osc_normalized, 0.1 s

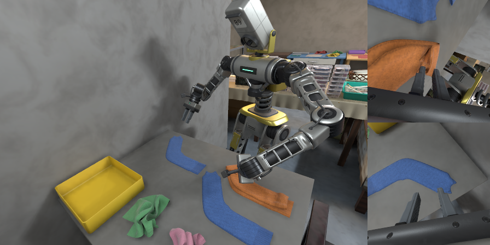R 423 -176 144, 57 5 -82, 9 -100 0, 36. L 382 263 61, -38 -62 -69, -35 -59 73, 16. Base. Camera 850 722 637, -37 -81 -45, -89 46 -8

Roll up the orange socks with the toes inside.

[0.000, 0.000, 0.000, 0.000, 0.000, 0.000, 0.34, -0.004, -0.009, 0.009, 0.048, -0.033, -0.001, 0.19, 0.000, 0.000, 0.000]
